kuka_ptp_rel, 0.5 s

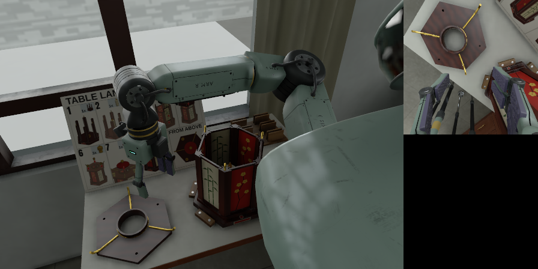R joints 21 112 -73 114 -62 96 55, 526 267 171, -1 -1 -100, 68 -74 0, 77. Torso joints 603. Base. Camera 62 263 653, 76 -19 -62, -28 -96 -4

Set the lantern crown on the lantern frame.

PTP_REL {A1 -12.04, A2 -4.82, A3 -11.21, A4 -6.09, A5 -8.88, A6 -5.60, A7 -4.78}
GRIP(99.7)
